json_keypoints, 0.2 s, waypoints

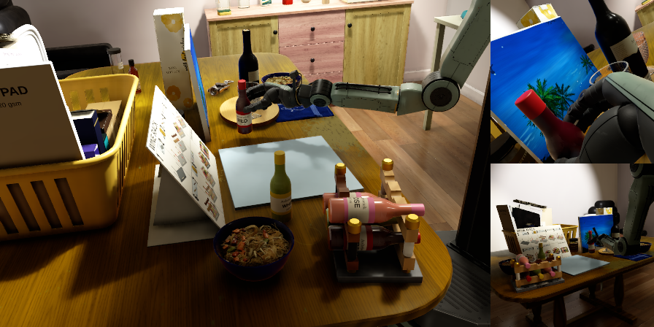R 595 -520 129, 89 -29 -36, -28 -96 8, 44, tips 19 24 148, 31 87 150, 8 88 150, -14 51 68. Base. Camera 1233 747 666, -39 -79 -47, -88 47 -6
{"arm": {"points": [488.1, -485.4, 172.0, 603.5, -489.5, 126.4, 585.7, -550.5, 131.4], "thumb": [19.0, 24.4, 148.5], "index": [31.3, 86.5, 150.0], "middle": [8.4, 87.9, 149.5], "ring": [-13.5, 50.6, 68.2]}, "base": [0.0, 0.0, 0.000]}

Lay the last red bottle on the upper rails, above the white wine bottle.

{"arm": {"points": [487.1, -458.0, 187.7, 599.2, -460.8, 138.5, 590.7, -508.6, 146.4], "thumb": [23.4, 61.3, 137.3], "index": [28.9, 67.1, 145.1], "middle": [7.7, 70.2, 143.6], "ring": [-13.5, 50.7, 67.9]}, "base": [-0.2, 0.0, 0.000]}
